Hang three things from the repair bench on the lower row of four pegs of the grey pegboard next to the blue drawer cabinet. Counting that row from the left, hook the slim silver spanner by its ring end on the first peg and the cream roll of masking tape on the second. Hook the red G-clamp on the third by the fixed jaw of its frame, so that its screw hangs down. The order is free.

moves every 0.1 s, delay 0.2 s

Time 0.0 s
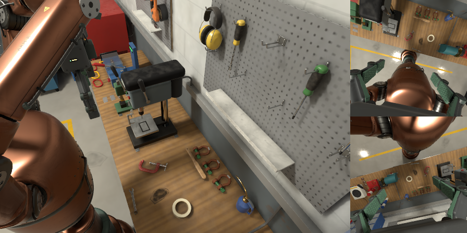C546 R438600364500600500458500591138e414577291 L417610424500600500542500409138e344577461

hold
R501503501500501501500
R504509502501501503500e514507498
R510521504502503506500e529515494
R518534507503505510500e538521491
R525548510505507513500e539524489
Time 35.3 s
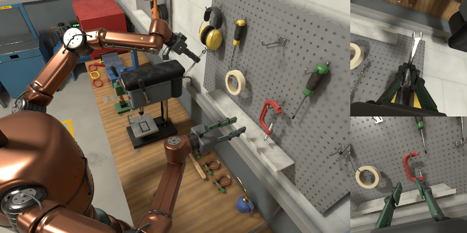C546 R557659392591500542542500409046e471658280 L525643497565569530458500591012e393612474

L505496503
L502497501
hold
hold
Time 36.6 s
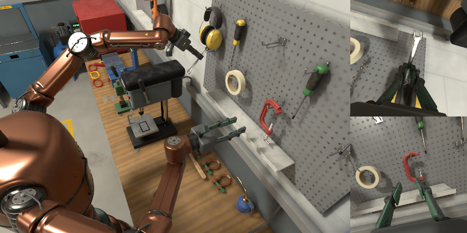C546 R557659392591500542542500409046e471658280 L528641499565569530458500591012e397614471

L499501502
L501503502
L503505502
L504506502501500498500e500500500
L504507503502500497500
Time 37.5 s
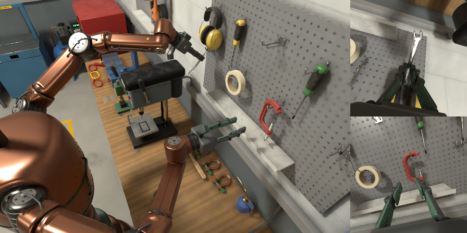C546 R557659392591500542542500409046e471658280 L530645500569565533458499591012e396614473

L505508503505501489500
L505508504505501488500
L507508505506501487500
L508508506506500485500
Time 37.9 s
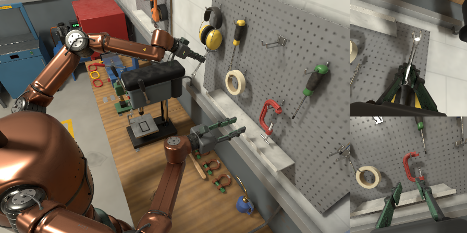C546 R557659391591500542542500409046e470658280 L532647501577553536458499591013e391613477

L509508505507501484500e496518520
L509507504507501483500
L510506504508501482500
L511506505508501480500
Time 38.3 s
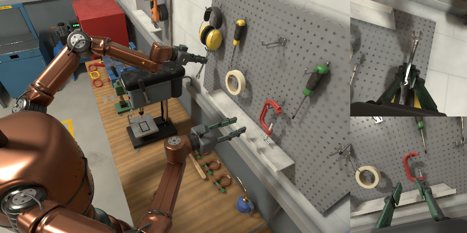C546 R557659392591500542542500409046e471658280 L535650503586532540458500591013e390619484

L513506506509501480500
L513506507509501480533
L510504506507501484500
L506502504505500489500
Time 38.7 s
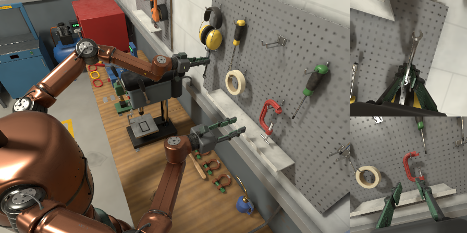C546 R557659392591500542542500409046e471658280 L539653504590511542458500591014e393635491

hold
hold
hold
hold
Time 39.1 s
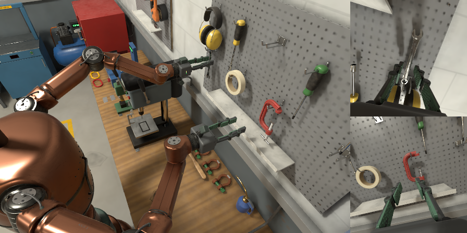C546 R557659392591500542542500409046e471658280 L541653505591500542458500591045e395642492

hold
hold
hold
L496500498
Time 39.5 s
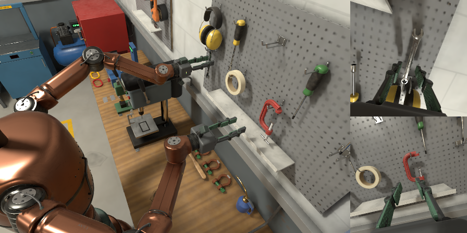C546 R557659392591500542542500409046e471658280 L541653505591500542458500591046e395642492

L491501496
L482502492
L474504488
L465505484
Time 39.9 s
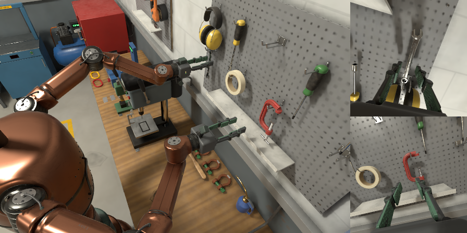C546 R558659392591500542542500409046e471658280 L537654504591500542458500591046e393641494

L461506482e474488514
L462505482
L466505484
L474504488
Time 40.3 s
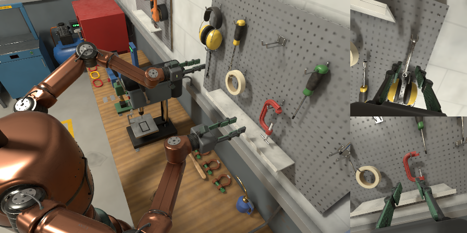C546 R557659392591500542542500409046e470658280 L526656498591500542458500591046e384637499

L483503492
L491502496
hold
hold
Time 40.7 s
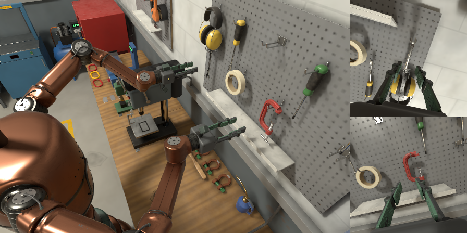C546 R557659392591500542542500409046e471658280 L519657495591500542458500591046e380636501

hold
hold
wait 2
L500500499
hold
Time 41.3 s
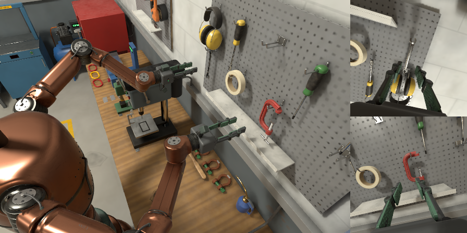C546 R557659392591500542542500409046e471658280 L518657495591500542458500591046e379636501

hold
L500500500
hold
hold
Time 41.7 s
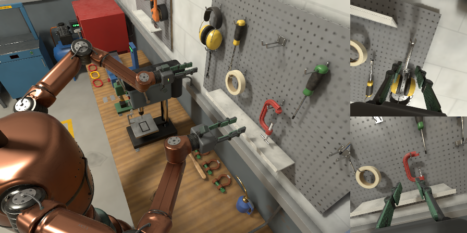C546 R557659392591500542542500409046e471658280 L519657495591500542458500591046e380636501

hold
hold
hold
hold
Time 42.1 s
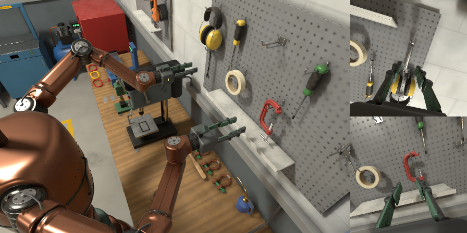C546 R557659392591500542542500409046e471658280 L519657495591500542458500591046e380636501

hold
hold
hold
hold
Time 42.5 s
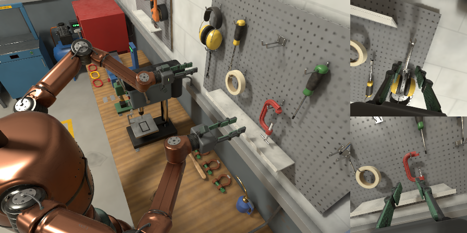C546 R557659392591500542542500409046e471658280 L519657495591500542458500591046e380636501

done
